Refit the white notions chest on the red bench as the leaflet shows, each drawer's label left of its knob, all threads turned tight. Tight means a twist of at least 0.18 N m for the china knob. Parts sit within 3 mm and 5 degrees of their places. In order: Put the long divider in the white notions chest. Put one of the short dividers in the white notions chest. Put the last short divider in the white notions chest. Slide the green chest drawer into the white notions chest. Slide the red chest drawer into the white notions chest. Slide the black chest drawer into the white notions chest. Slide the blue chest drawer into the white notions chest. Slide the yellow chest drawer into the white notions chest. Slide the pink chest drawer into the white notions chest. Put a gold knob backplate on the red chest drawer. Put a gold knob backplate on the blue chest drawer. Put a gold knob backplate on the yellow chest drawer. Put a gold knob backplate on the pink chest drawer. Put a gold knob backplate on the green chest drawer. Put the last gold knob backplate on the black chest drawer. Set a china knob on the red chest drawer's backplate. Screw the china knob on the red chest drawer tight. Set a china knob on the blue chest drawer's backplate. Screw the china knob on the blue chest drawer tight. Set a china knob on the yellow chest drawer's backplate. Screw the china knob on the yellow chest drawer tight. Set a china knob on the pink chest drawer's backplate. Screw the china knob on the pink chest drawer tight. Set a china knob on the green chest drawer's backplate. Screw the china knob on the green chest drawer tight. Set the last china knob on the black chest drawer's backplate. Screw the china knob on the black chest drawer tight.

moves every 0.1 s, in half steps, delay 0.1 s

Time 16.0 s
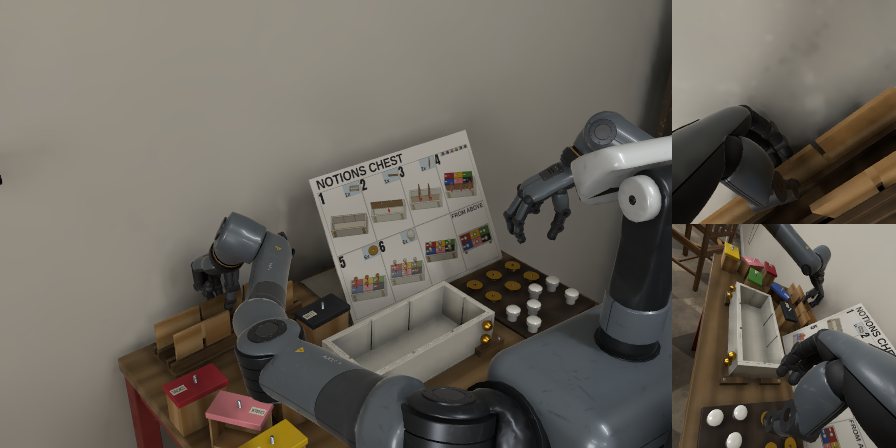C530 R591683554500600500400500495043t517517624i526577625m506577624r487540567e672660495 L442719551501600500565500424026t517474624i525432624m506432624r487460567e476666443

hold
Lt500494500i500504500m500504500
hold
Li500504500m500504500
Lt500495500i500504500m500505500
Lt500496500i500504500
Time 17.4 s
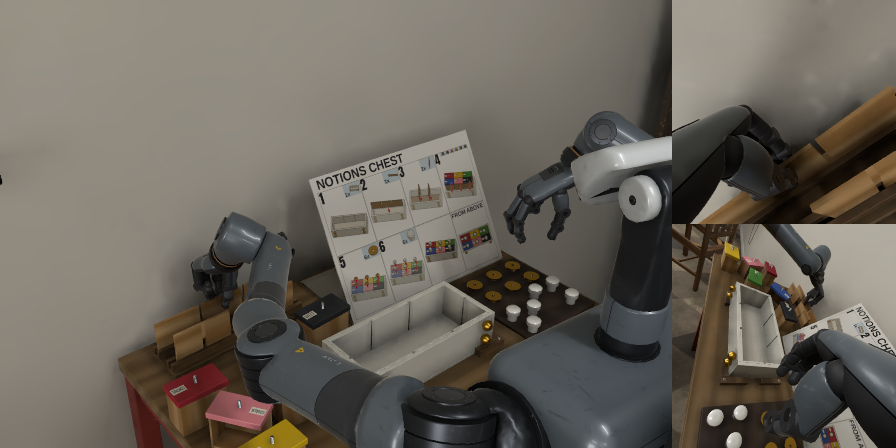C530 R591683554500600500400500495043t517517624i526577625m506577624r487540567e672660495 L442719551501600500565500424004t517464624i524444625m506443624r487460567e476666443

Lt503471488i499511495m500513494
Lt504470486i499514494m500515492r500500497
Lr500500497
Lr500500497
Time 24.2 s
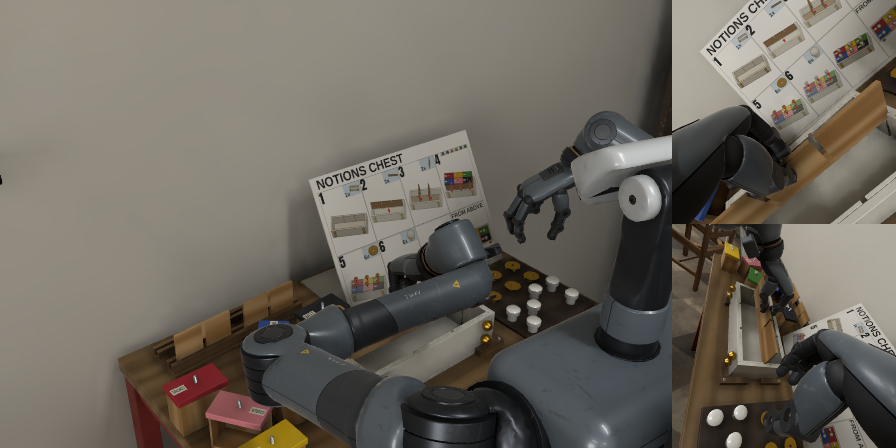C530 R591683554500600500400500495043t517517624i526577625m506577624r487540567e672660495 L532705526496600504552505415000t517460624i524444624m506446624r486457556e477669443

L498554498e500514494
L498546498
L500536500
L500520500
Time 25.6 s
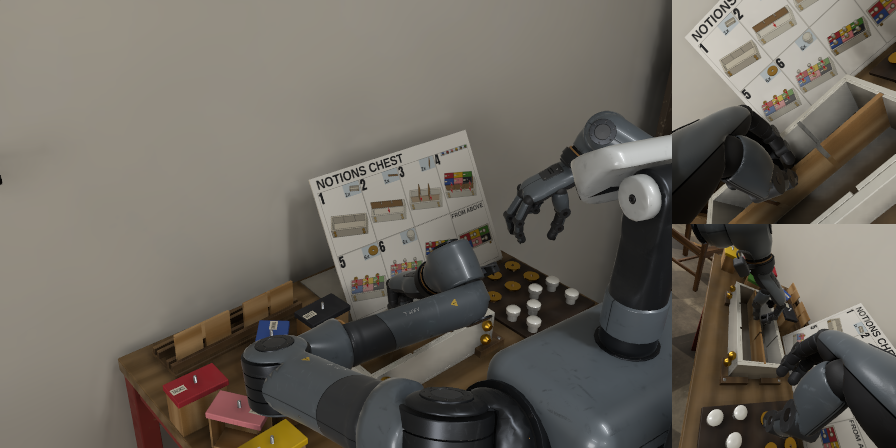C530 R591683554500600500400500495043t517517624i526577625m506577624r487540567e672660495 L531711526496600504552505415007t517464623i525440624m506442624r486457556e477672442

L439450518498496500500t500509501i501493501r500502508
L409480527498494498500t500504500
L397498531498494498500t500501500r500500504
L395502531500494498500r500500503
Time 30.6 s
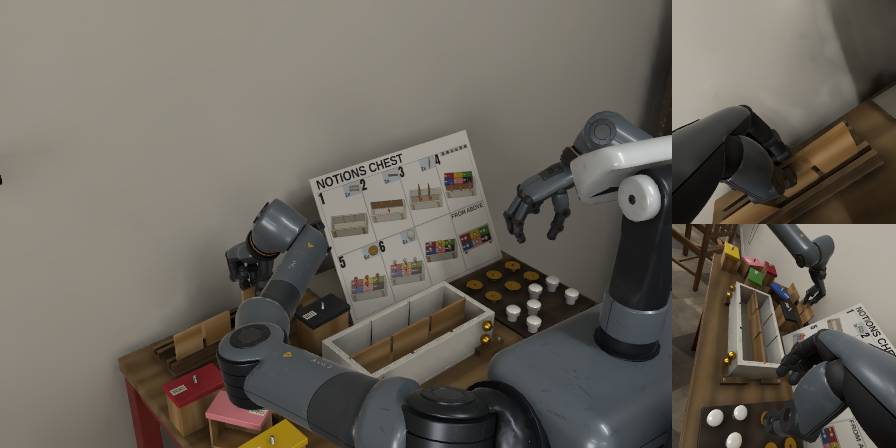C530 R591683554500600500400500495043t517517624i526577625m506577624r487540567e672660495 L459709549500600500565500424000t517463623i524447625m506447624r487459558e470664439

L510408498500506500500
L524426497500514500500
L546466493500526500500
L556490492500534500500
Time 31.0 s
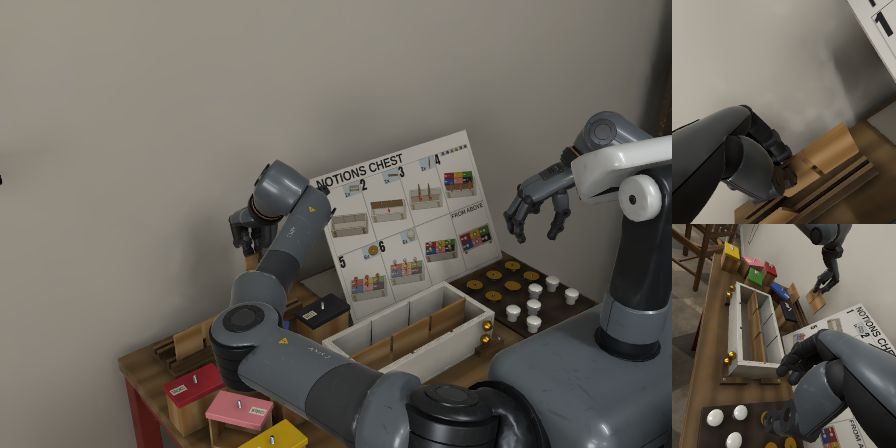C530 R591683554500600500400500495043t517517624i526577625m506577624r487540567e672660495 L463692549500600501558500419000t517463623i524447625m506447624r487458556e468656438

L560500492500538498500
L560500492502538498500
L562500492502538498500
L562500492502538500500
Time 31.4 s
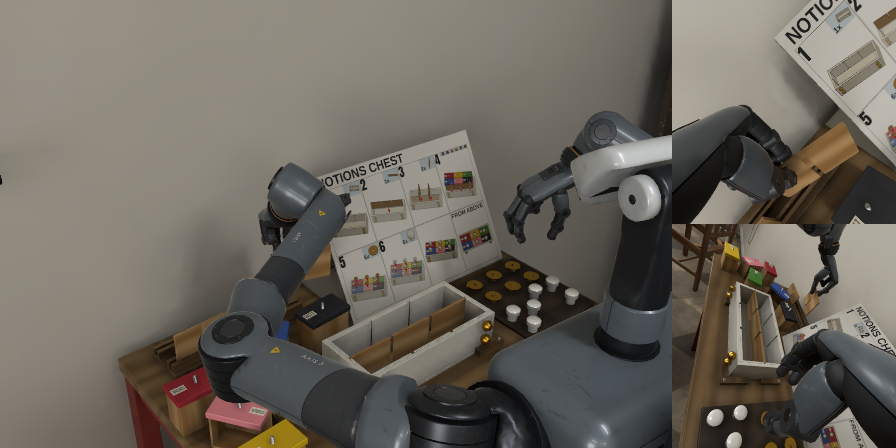C530 R591683554500600500400500495043t517517624i526577625m506577624r487540567e672660495 L476691547501600502533501406000t517463623i524447625m506447624r487458556e466657435

L560502492500536500500e496500494
L560500494500536498500e498496498
L560498494502538498500
L560500492502538500500
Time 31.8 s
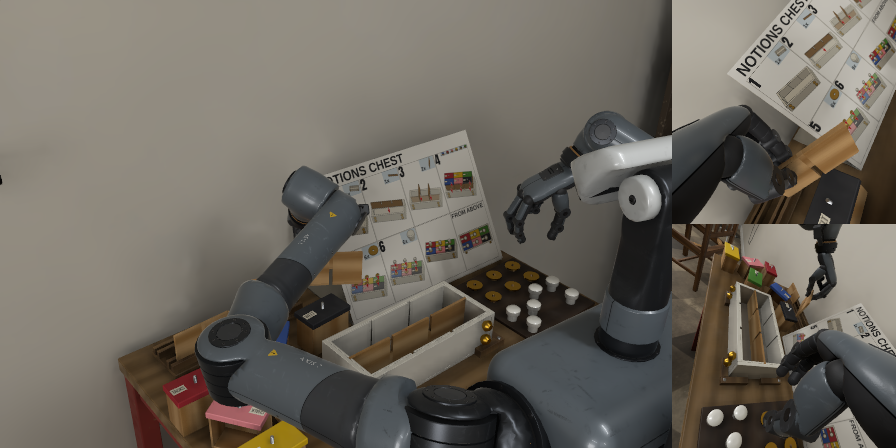C530 R591683554500600500400500495043t517517624i526577625m506577624r487540567e672660495 L490691545502600502505502400000t517463623i524447625m506447624r487458556e465658433

L560500492500538500500
L562500492500538498500
L562500492502536498500
L562500492502536500500
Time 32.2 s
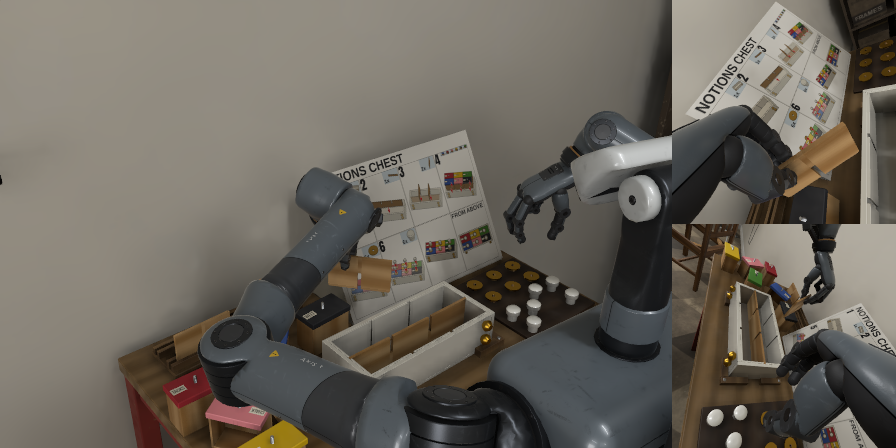C530 R591683554500600500400500495043t517517624i526577625m506577624r487540567e672660495 L504691543502600503476503403000t517463623i524447625m506447624r487458556e466658434

L560500492502538500500
L560498494500538498500
L562500494500538498500
L562500492502538500500
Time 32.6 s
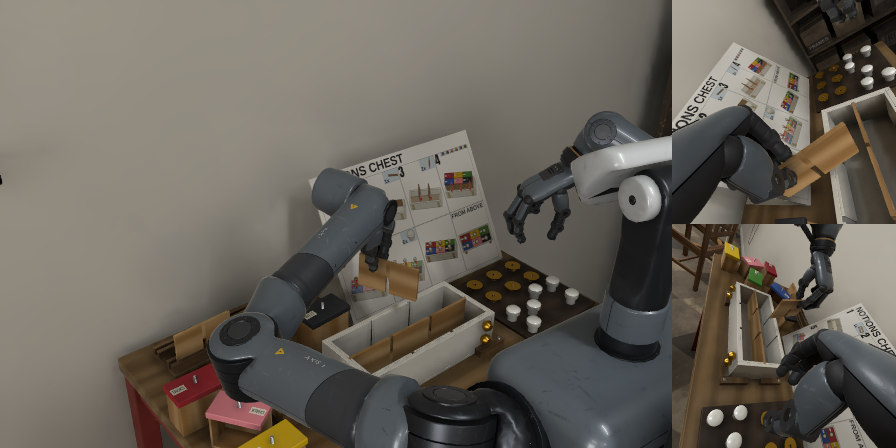C530 R591683554500600500400500495043t517517624i526577625m506577624r487540567e672660495 L517691542504600503449504414000t517463623i524447625m506447624r487458556e468659437

L560500492502538500500
L560500492500536500500
L558502492500536500500
L546512495502530498500e519502519
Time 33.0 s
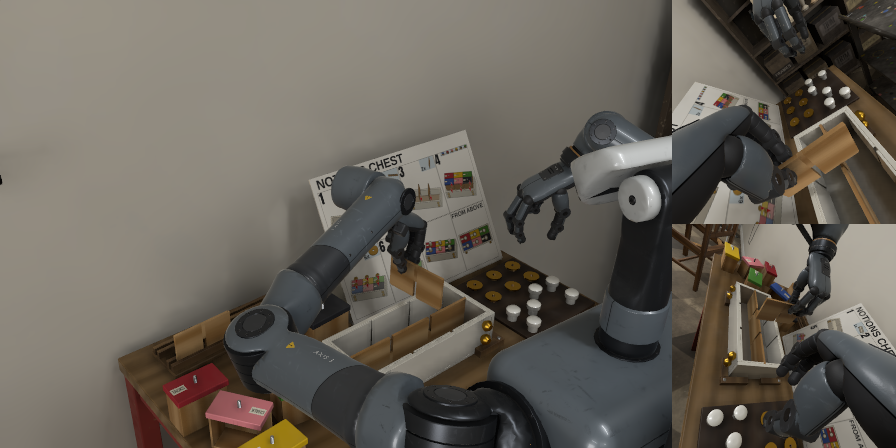C530 R591683554500600500400500495043t517517624i526577625m506577624r487540567e672660495 L531691540504600503427505432000t517463623i524447625m506447624r487458556e473660442

L530532497500518498500
L514536496500508500500
hold
hold
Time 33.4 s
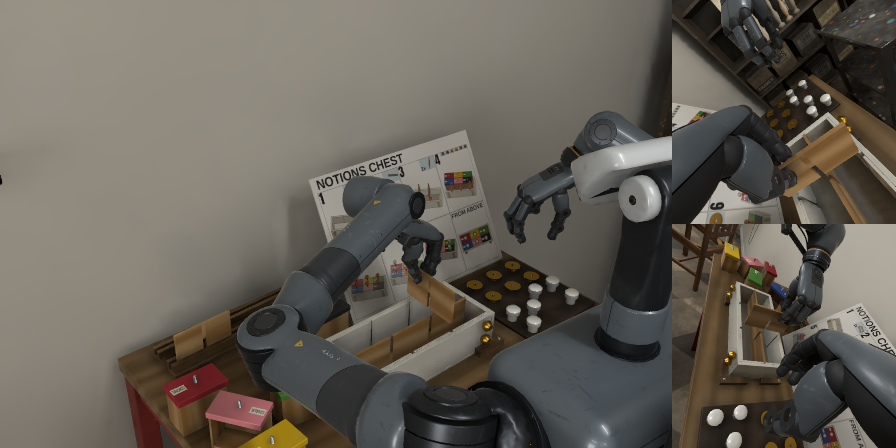C530 R591683554500600500400500495043t517517624i526577625m506577624r487540567e672660495 L537697539505600503419506442000t517463623i524447625m506447624r487458556e476662445

hold
L500500500
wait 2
L498500502
hold
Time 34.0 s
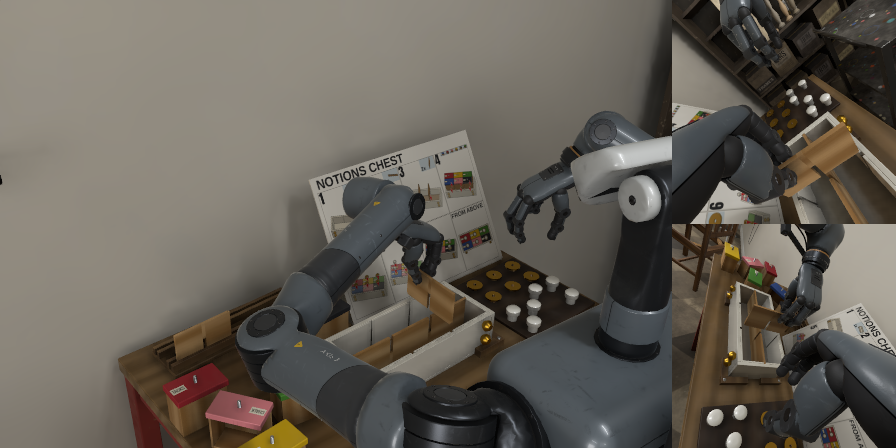C530 R591683554500600500400500495043t517517624i526577625m506577624r487540567e672660495 L536697539505600503419506441000t517463623i524447625m506447624r487458556e476663445

L500500500
hold
hold
L502504498496498500500
L504508498494496500500
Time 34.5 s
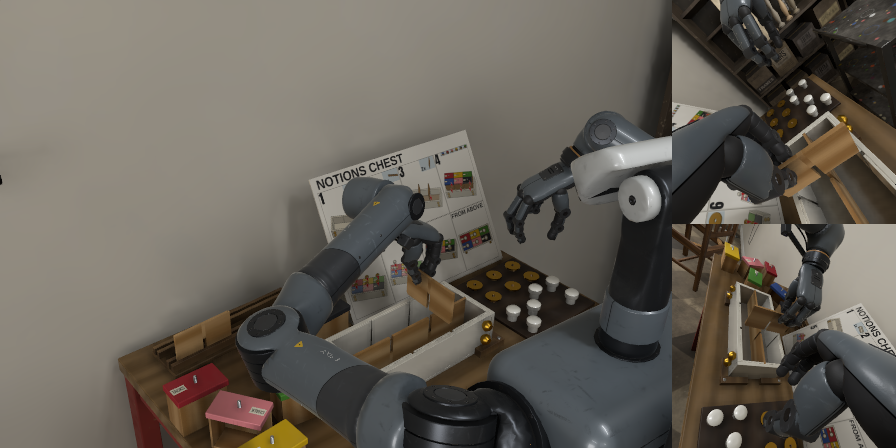C530 R591683554500600500400500495043t517517624i526577625m506577624r487540567e672660495 L536697539505600503419506441000t517463623i524447625m506447624r487458556e476663445

L502512500496498500500t505473488m500512494r500499500
L500514500496498500500
L500512500
L500508500500500500500
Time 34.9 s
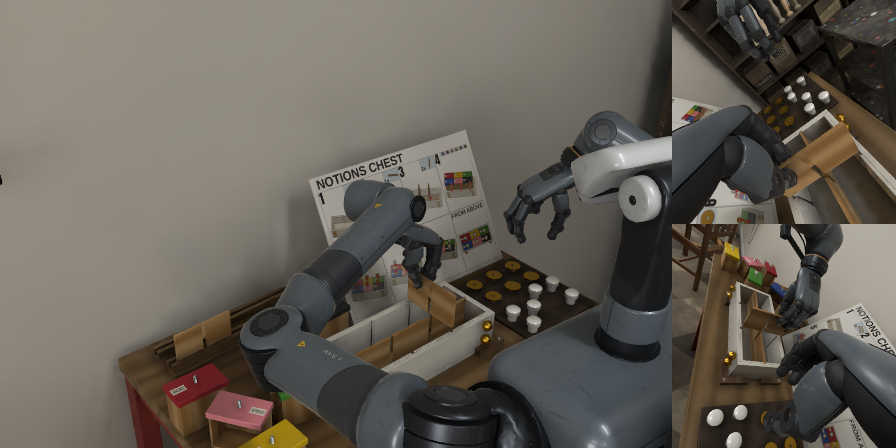C530 R591683554500600500400500495043t517517624i526577625m506577624r487540567e672660495 L537700539505600499420504440000t517463623i524447625m506447624r486457556e477663446

L500508500
L500508498
L500508498
L500508500
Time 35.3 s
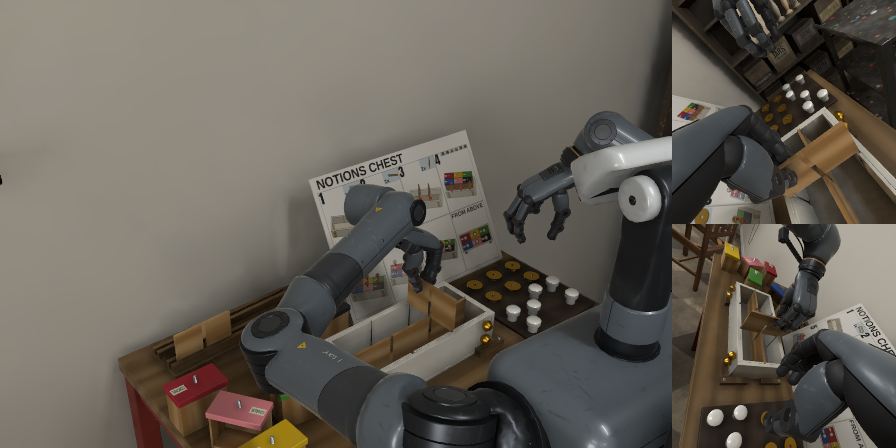C530 R591683554500600500400500495043t517517624i526577625m506577624r487540567e672660495 L537702539505600499420504440000t517463623i524447625m506447624r486457556e478664446

L500506500
L500506500
hold
hold
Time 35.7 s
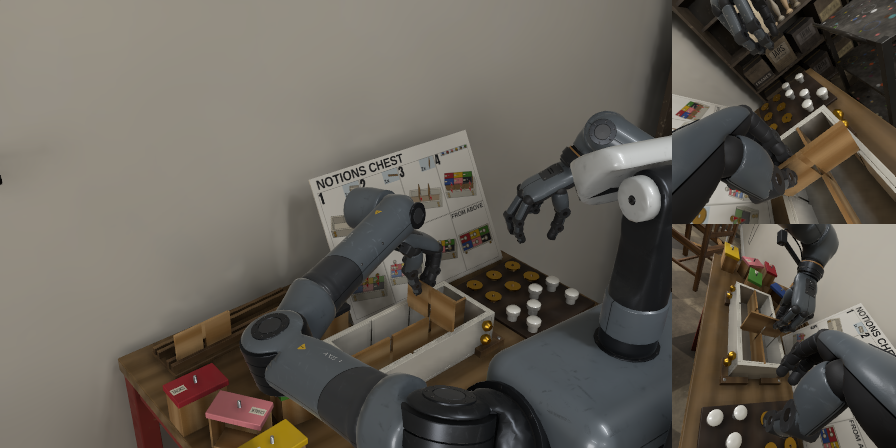C530 R591683554500600500400500495043t517517624i526577625m506577624r487540567e672660495 L537703539505600499420504440000t517463623i524447625m506447624r486457556e478665445

hold
L502492498
L502482498
L500474498
L500474498
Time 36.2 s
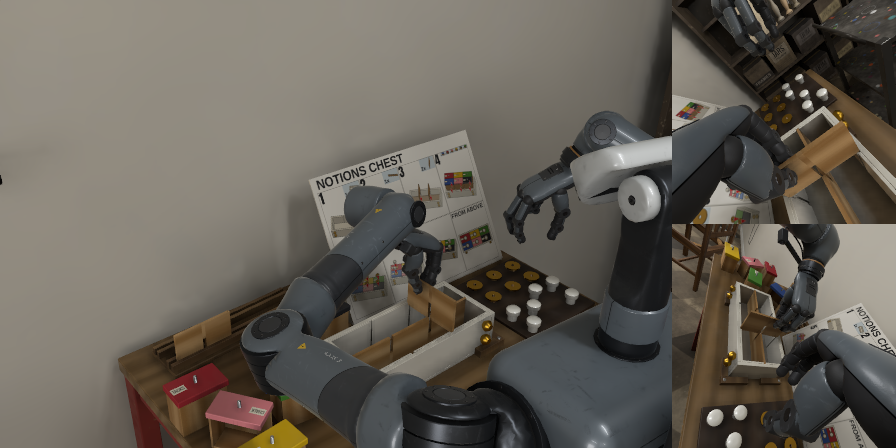C530 R591683554500600500400500495043t517517624i526577625m506577624r487540567e672660495 L537702539505600499420503440000t517463623i524447625m506447624r486457556e478664446

L500484500
hold
hold
hold
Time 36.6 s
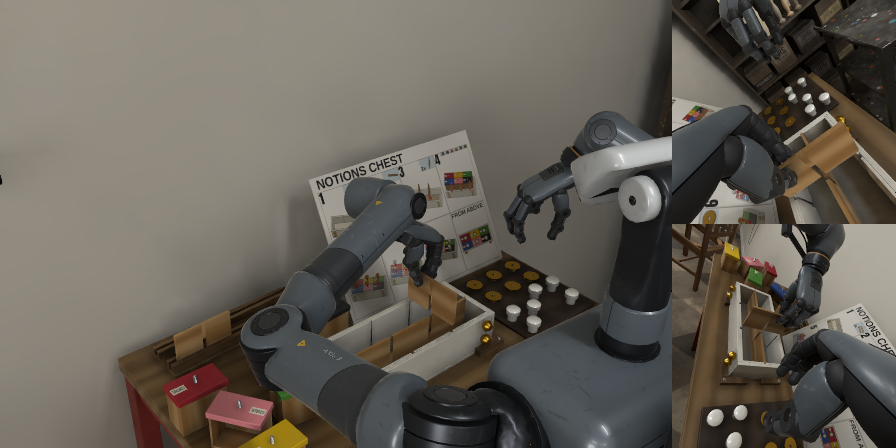C530 R591683554500600500400500495043t517517624i526577625m506577624r487540567e672660495 L537698539505600499420504440000t517463623i524447625m506447624r486457556e477663446

L498506498502502500500
L498514498504504498500
L498514500
L500508500
L500506500
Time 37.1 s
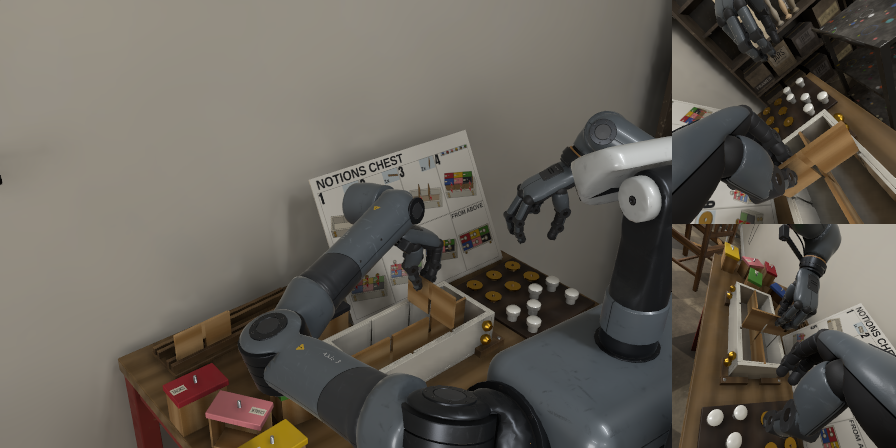C530 R591683554500600500400500495043t517517624i526577625m506577624r487540567e672660495 L537700539506600501419505441000t517463623i524447625m506447624r486457556e477664445

L500508500
L500508500
L500508498
L500508498
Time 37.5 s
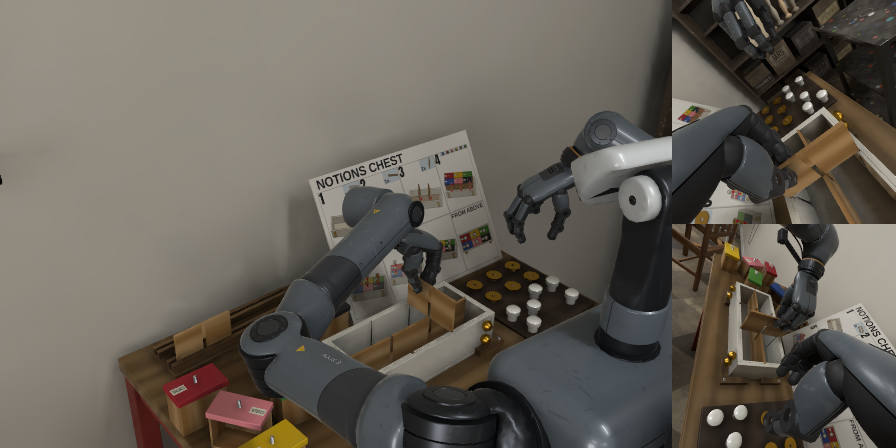C530 R591683554500600500400500495043t517517624i526577625m506577624r487540567e672660495 L537702539506600501419505441000t517463623i524447625m506447624r486457556e477665445

L500506500
hold
hold
hold
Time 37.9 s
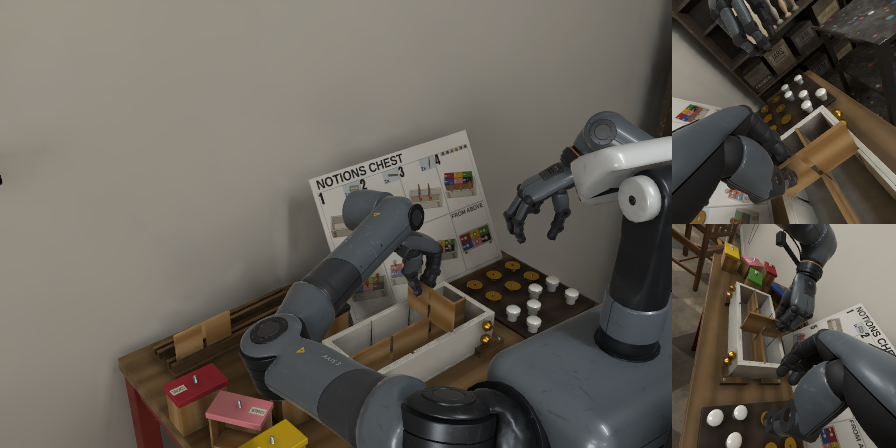C530 R591683554500600500400500495043t517517624i526577625m506577624r487540567e672660495 L537703539506600501419505441000t517463623i524447625m506447624r486457556e477666445

hold
hold
L500498498
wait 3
L500520500
L500542500
L500552500e502516496
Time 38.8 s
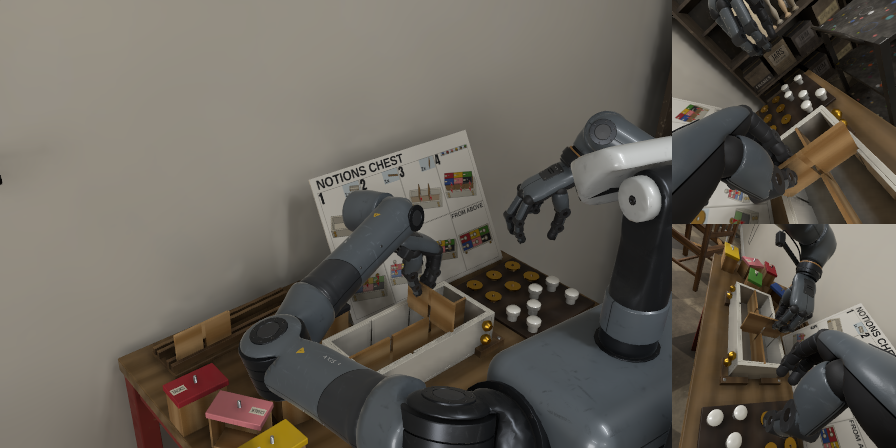C530 R591683554500600500400500495043t517517624i526577625m506577624r487540567e672660495 L537705539506600501419505441000t517463623i524447625m506447624r486457556e477667445

L500552500
L500548500
L500538498
L500518500
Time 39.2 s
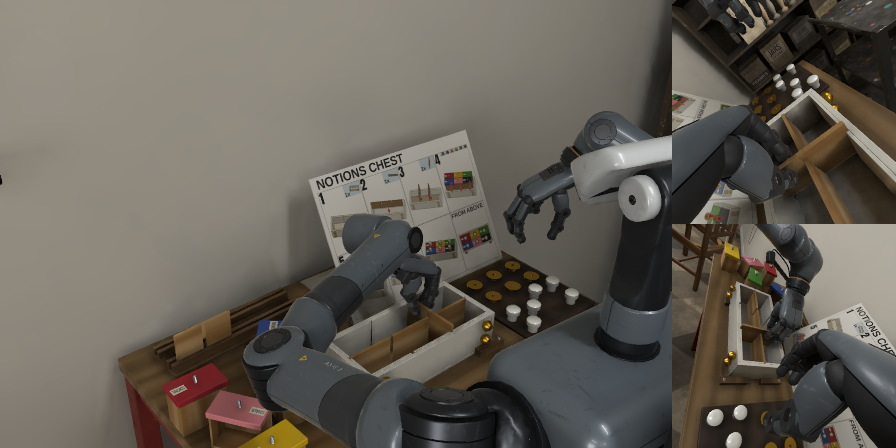C530 R591683554500600500400500495043t517517624i526577625m506577624r487540567e672660495 L537716539506600501419505441000t517463623i524447625m506447624r486457556e478671444

hold
hold
Lt504479492i499513495m500509495
L500498500t501493498i500504499m500503499
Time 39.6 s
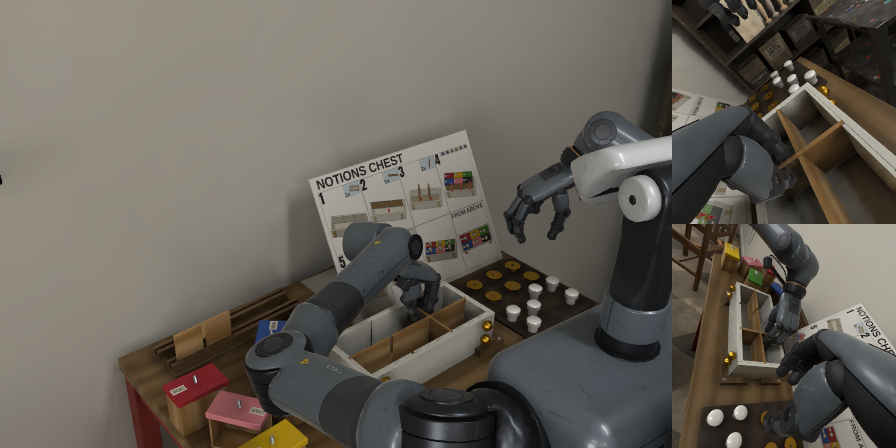C530 R591683554500600500400500495043t517517624i526577625m506577624r487540567e672660495 L537719539506600501419505441000t517463623i524447625m506447624r486457556e479672444

L500496498t500501500i500499500m500499500
L500490498t500501500m500499500
L500474500t500501500i500498500m500498500
L498452500t500502500i500498500m500498500
L490432498500496502500t500505500i501493500m500493500r500501502
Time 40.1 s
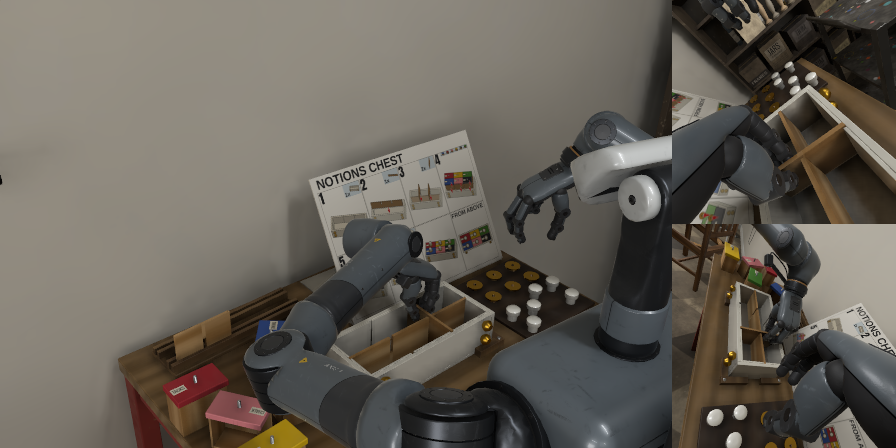C530 R591683554500600500400500495043t517517624i526577625m506577624r487540567e672660495 L537716539506600501419505441004t517465623i524445625m506445625r486457556e478671444

L476426495500488502500t500511500i501487500m500488500r500501505
L442450490500474500500t500508500r500501505
L412482487498462500500t500504500i501494499r500501505e451486452
L396498485498456500500r500501505
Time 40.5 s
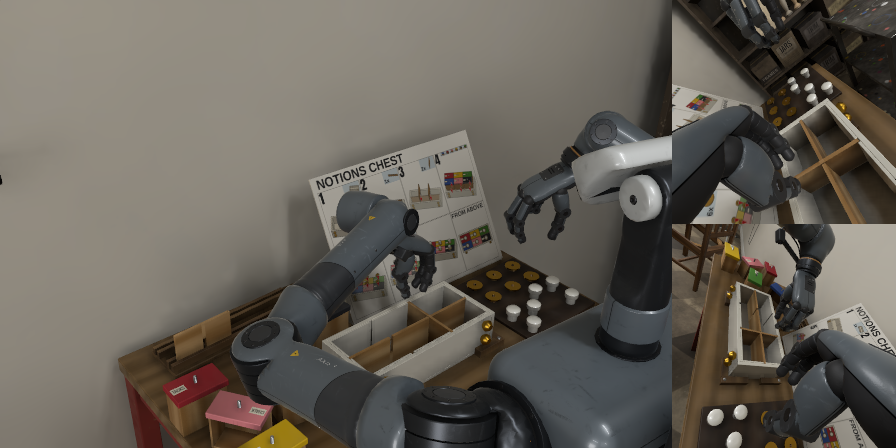C530 R591683554500600500400500495043t517517624i526577625m506577624r487540567e672660495 L530702538505600502426505433023t517474623i525434625m506434625r487458560e473665441

R498500500 L394500483498454500500m500499500r500501504
L398500485498454500500r500501503
L398500485498454502500
L398500485498454502500
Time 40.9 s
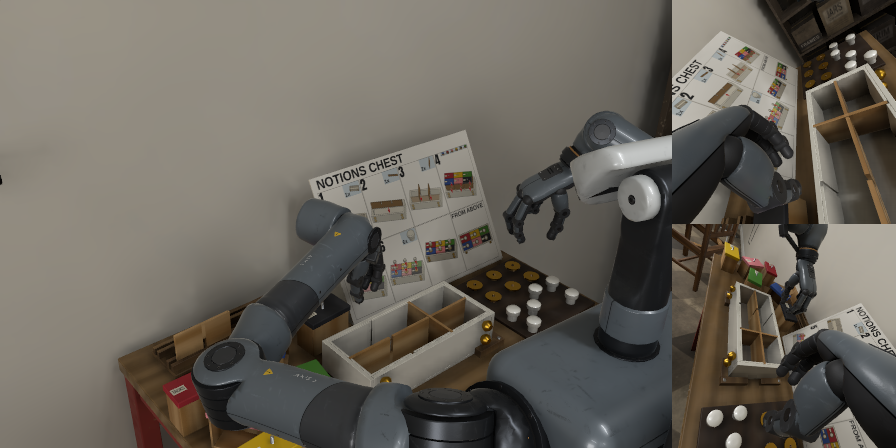C530 R591683554500600500400500495043t517517624i526577625m506577624r487540567e672660495 L507702535504600502453504412026t517474623i525432624m506432625r487459566e463664429

L396500485498454500500
L396500485498454500500
L398502485498456502500
L398500485498456502500e487488474
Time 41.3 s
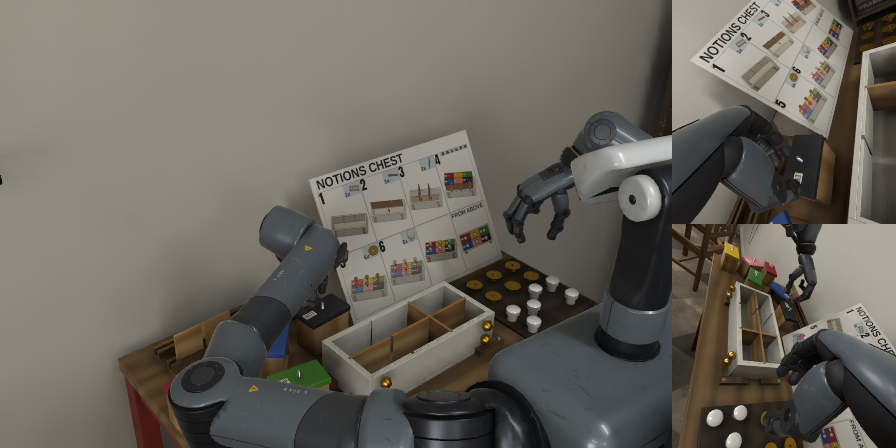C530 R591683554500600500400500495043t517517624i526577625m506577624r487540567e672660495 L485702532504600501487502401026t517474623i525432624m506432625r487460566e458664420

L398500485498454502500
L398498485500454502500
L396500485500454502500
L398500485498454502500
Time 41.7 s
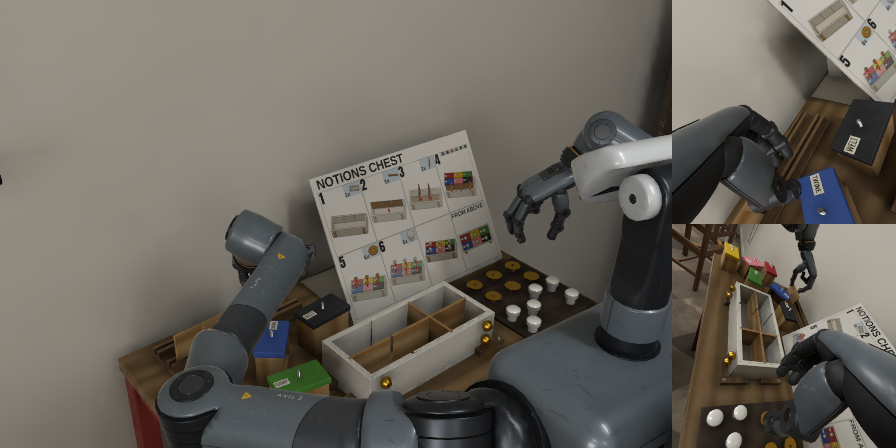C530 R591683554500600500400500495043t517517624i526577625m506577624r487540567e672660495 L462702529502600501522501402026t517474623i525432624m506432625r487460566e456662414

L398500487498454502500
L400502487498456502500
L410506487500460502500e502496508
L438522490500474502500e502502504
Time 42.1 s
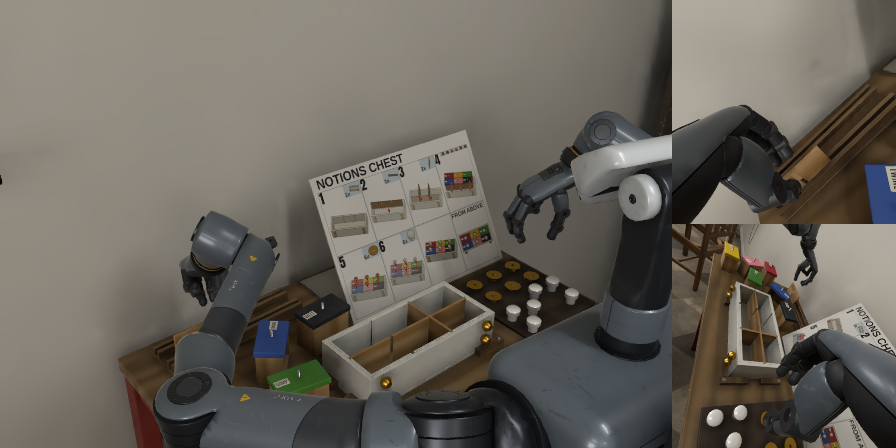C530 R591683554500600500400500495043t517517624i526577625m506577624r487540567e672660495 L439703526501600500554499416026t517474623i525432624m506432625r487460566e455662414

L470536495500488502500e502510504
L490528498
L498508500500498500500
hold
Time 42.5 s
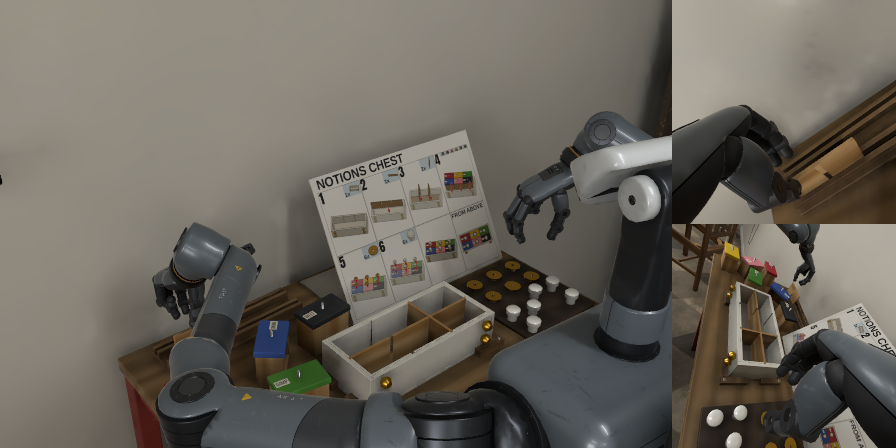C530 R591683554500600500400500495043t517517624i526577625m506577624r487540567e672660495 L430708525501600500564500423026t517474623i525432624m506432625r487460566e456663415

hold
hold
L500522502
L500544502
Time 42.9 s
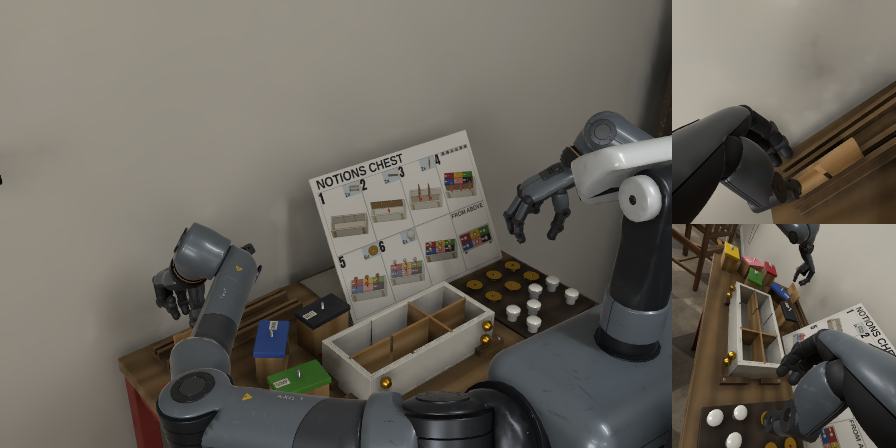C530 R591683554500600500400500495043t517517624i526577625m506577624r487540567e672660495 L430708525501600500565500424026t517474623i525432624m506432625r487460566e456663415

L500550500
L500540500500502500500
L502522500
hold
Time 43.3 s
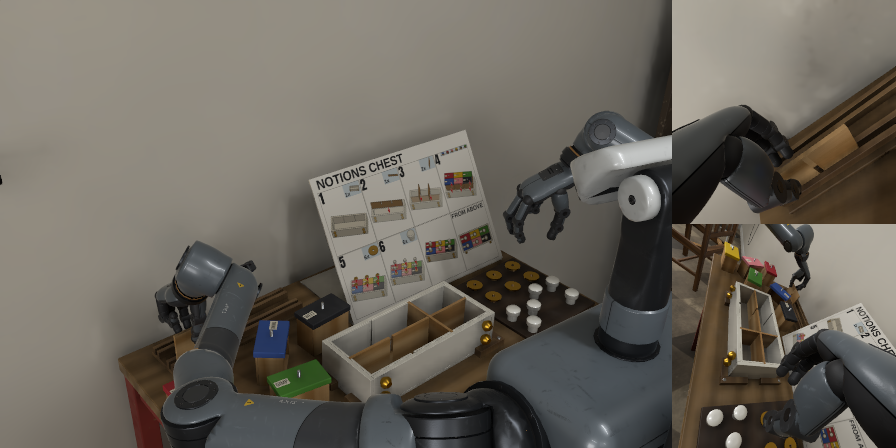C530 R591683554500600500400500495043t517517624i526577625m506577624r487540567e672660495 L430718525501600500564500423026t517474623i525432624m506432625r487460566e457667415

hold
L500500500
Lt500497500i500501500m500503500
Lt500495500i500503500m500505500
Lm500505500
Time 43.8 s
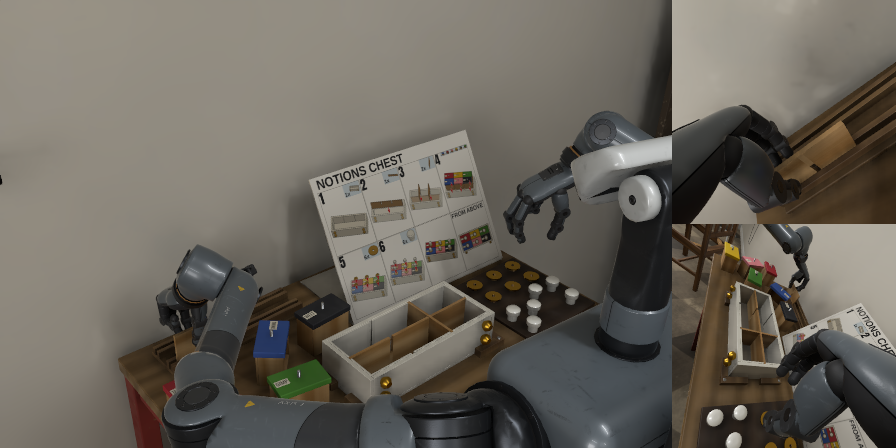C530 R591683554500600500400500495043t517517624i526577625m506577624r487540567e672660495 L431718525501600500564500423025t517474623i525432624m506433625r487460566e457668415

Lt500496500i500503500m500505500
Lt500496500i500503500m500505500
Lt500496500i500503500m500505500
Lt500496500i500504500m500506500
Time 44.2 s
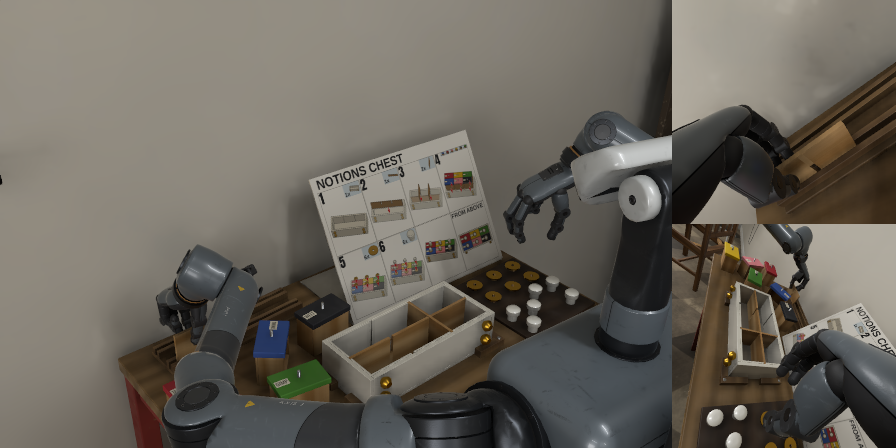C530 R591683554500600500400500495043t517517624i526577625m506577624r487540567e672660495 L431718525501600500564500423014t517468623i525436624m506439625r487460566e457668415

Lt500496500i500504500m500506500
Lt500496500i500504500m500506499
Lt500498500i500504500m500502499
Lt500501500i500504500m500500499
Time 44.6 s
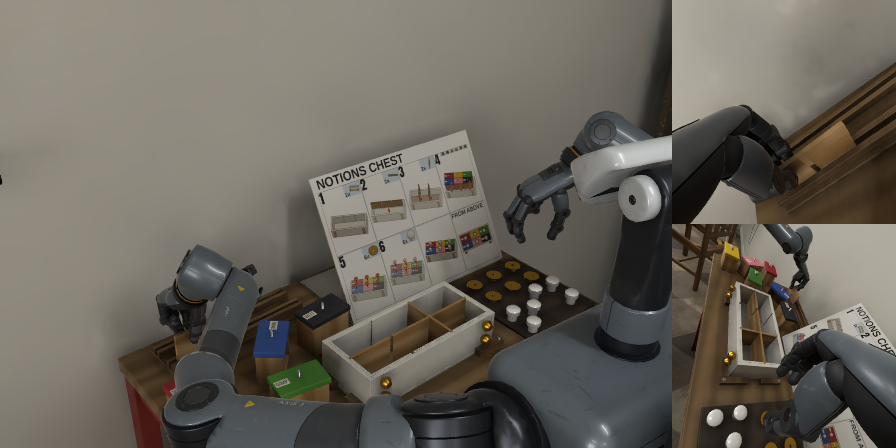C530 R591683554500600500400500495043t517517624i526577625m506577624r487540567e672660495 L431718525501600500564500423005t517465624i525441624m506445625r487460566e457668415

Li500504500
Li500504501
Li500504500
Lt501492498i500502499m500503499
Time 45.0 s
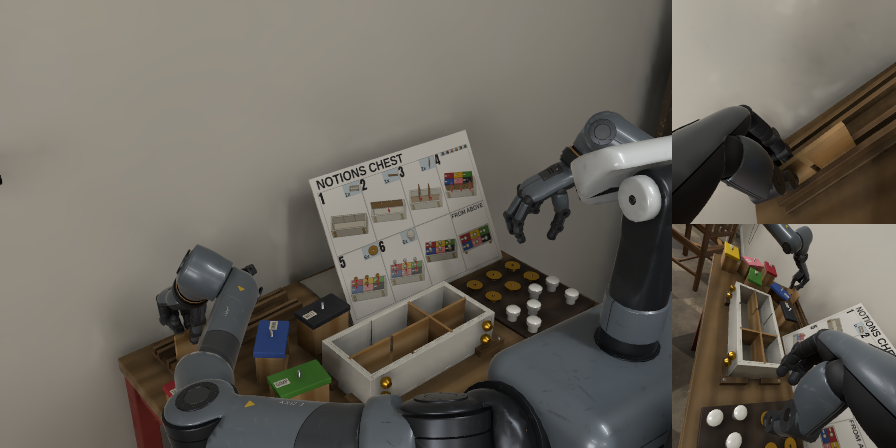C530 R591683554500600500400500495043t517517624i526577625m506577624r487540567e672660495 L431718525501600500564500423004t517466624i524445625m506445624r487460566e457668415

Lt502481493i500506496m500508496r500500498
Lt503472488i499511494m500512494r500500497
Lt503472487i499514493m500513493
Lt504474488i499514494r500500497
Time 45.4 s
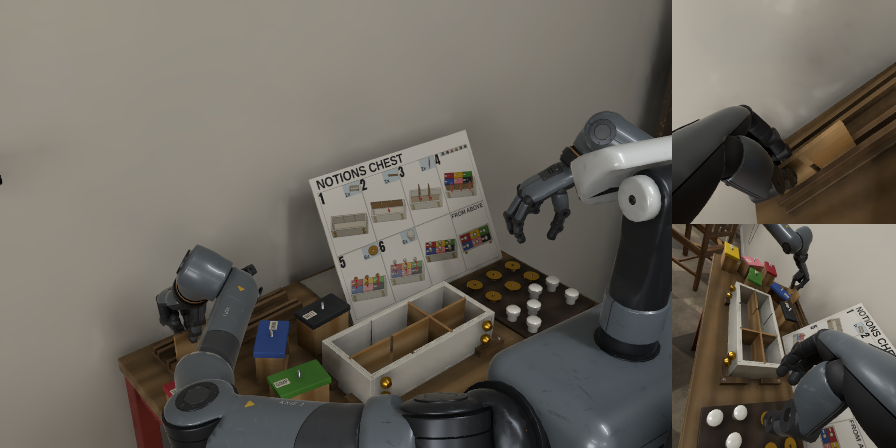C530 R591683554500600500400500495043t517517624i526577625m506577624r487540567e672660495 L430718525501600500564500423000t517462623i524445624m506446624r487460565e457668415

Lr500500497
hold
Lr500500497
hold
